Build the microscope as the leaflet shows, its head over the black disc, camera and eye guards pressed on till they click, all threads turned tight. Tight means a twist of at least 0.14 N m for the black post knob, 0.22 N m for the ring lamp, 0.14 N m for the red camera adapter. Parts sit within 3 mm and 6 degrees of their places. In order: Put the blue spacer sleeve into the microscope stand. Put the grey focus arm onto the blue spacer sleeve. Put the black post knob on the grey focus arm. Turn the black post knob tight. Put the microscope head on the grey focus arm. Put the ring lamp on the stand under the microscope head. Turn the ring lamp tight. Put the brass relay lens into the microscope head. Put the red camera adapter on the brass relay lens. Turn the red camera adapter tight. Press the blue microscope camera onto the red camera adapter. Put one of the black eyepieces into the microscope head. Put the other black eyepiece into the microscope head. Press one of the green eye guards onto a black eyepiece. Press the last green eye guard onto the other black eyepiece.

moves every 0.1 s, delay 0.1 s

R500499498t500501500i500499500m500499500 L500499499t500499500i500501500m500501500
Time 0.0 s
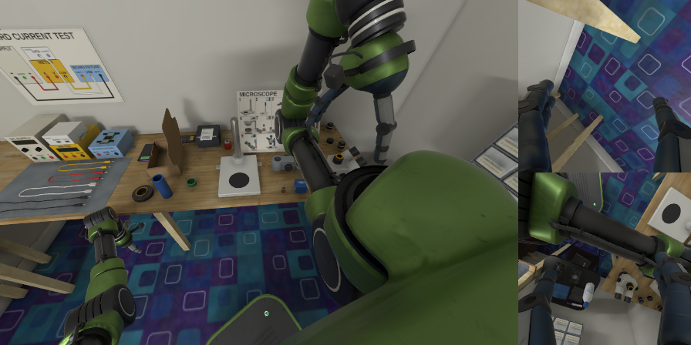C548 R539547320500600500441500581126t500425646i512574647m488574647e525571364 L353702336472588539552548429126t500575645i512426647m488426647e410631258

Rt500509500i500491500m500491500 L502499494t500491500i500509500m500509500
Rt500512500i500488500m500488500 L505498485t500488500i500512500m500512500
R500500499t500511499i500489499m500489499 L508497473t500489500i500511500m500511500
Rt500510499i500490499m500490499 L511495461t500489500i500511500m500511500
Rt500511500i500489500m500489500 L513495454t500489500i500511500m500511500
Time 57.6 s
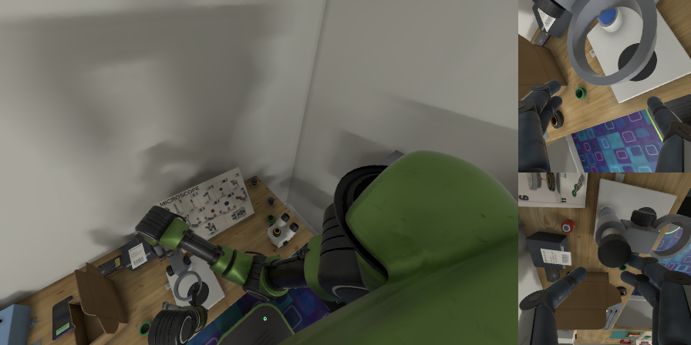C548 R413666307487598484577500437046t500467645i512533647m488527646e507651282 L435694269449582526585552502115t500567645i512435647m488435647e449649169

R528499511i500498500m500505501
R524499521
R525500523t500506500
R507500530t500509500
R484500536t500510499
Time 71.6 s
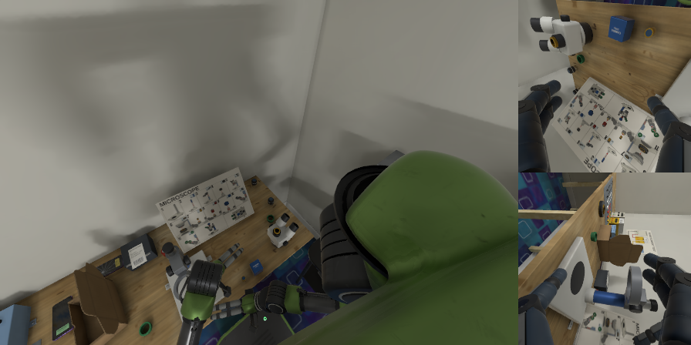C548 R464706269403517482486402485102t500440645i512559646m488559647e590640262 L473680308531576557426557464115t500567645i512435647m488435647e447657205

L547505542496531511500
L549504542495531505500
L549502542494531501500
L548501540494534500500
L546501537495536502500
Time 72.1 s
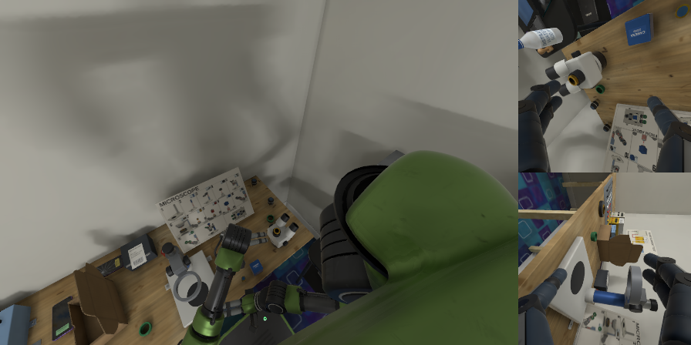C548 R464706268403517482486402485102t500440645i512559646m488559647e590640261 L495682327545584531412547502115t500567645i512435647m488435647e457653232

L541501531497538506500
L537501526499538511500
L534502520501536516500
L532502517502534520500
L532501514503533524500
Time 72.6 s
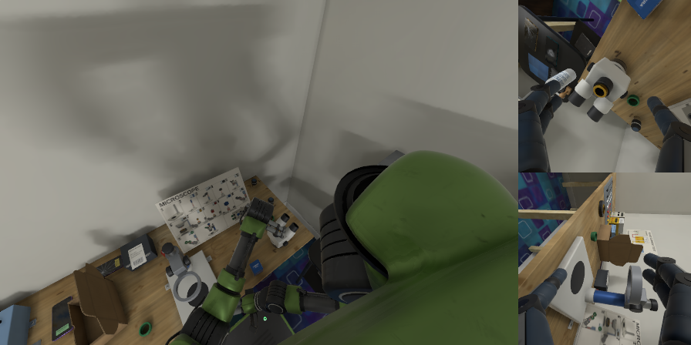C548 R464706268403517482486402485102t500440645i512559646m488559647e590640261 L512684338538593502419532550115t500567645i512435647m488435647e469642251

L531499513504531525500
L529498511505526524500
L525498509505521521500
L518498506504514515500
L511499504503509509500
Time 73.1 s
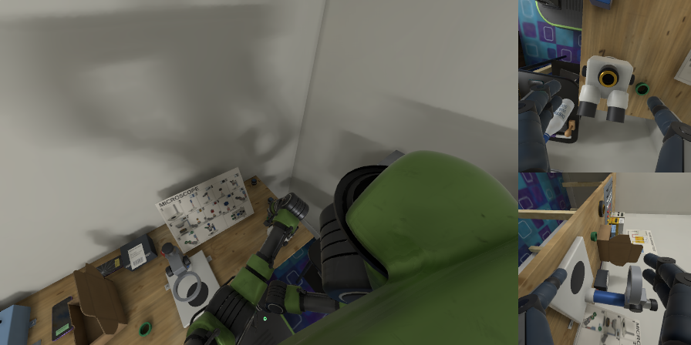C548 R463706268403517482486402485102t500440645i512559646m488559647e589640261 L523684344504600499439503579115t500567645i512435647m488435647e483632259

hold
L501499500501501502500
hold
hold
hold
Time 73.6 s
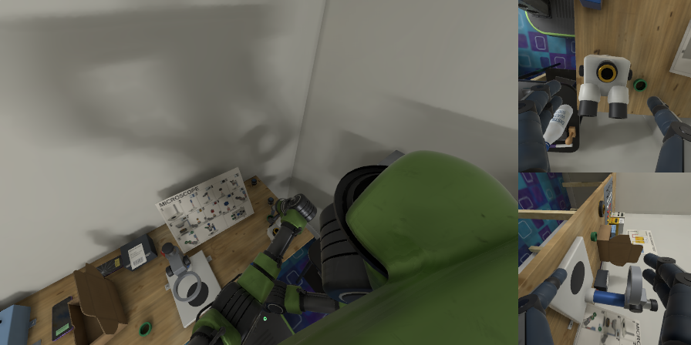C548 R463706268403517482486402485102t500440645i512559646m488559647e589640261 L525684344499600500442500581115t500567645i512435647m488435647e485630259

hold
hold
R499500497
L499499498
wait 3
L499508498
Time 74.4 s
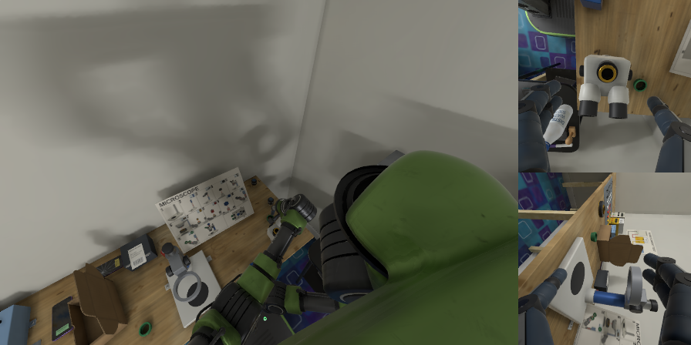C548 R463706268403517482486402485102t500440645i512559646m488559647e590640262 L525684344500600500442500581115t500567645i512435647m488435647e485630259

L498518499
L496528499500500499500
L496533499
L497536499
L499534499
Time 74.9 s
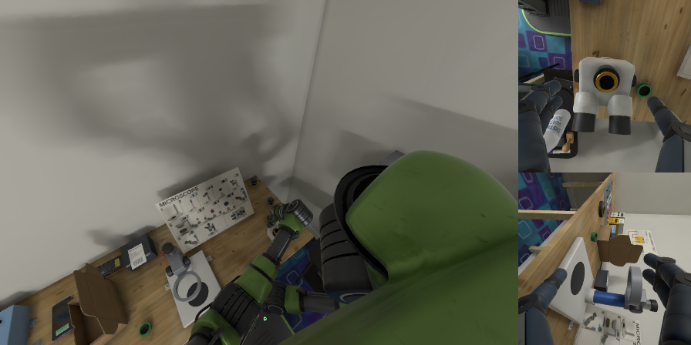C548 R463706268403517482486402485102t500440645i512559646m488559647e590640262 L524696344500600500442500581115t500567645i512435647m488435647e484631259

L499528499
L499521498
L500511499
L500504499
hold
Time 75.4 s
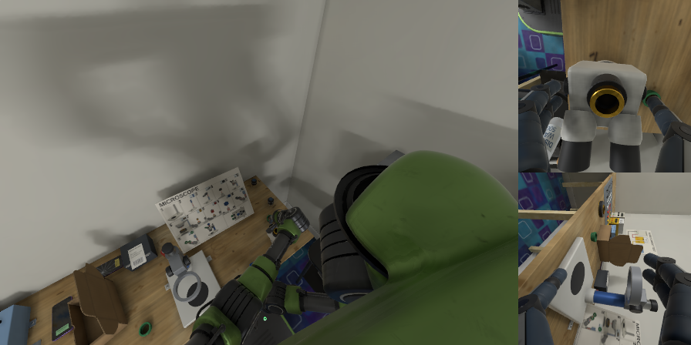C548 R463706268403517482486402485102t500440645i512559646m488559647e590640262 L524705344500600500442500581115t500567645i512435647m488435647e485629261

hold
Lt500495500i500505500m500504500
hold
Lt500495500i500505500m500504500
Lt500495500i500505500m500504500
Lt500495500i500505500m500504500
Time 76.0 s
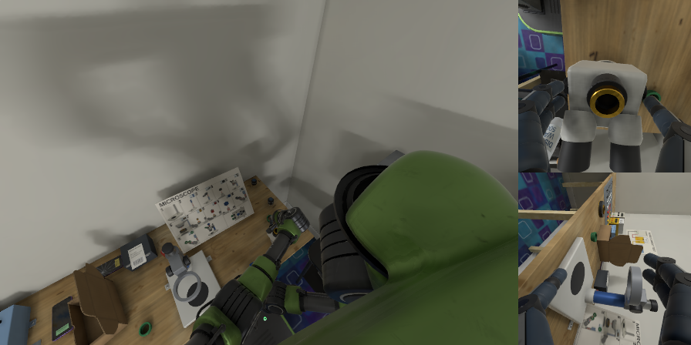C548 R463706268403517482486402485102t500440645i512559646m488559647e590640262 L524705344500600500442500581105t500561646i512440647m488439647e485629261

Lt500495500i500505500m500504500
Lt500495500i500505500m500504500
Lt500495500i500505500m500504500
Lt500495500i500505500m500504500
Lt500500501i500505500m500505500
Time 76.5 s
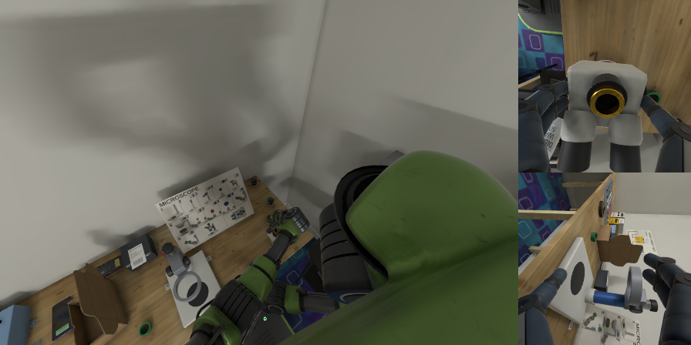C548 R463706268403517482486402485102t500440645i512559646m488559647e590640262 L523705344500600500442500581091t500554645i512447647m488445647e485629261

Lt500501500i500499500m500505500
Li500499500m500505500
Lt500492500i500506500
Lt500477499i500518500m500515500
Lt500464495i500527498m500525498
Lt500462494i500530497m500529497
L500495498t500461493i500532496m500531496
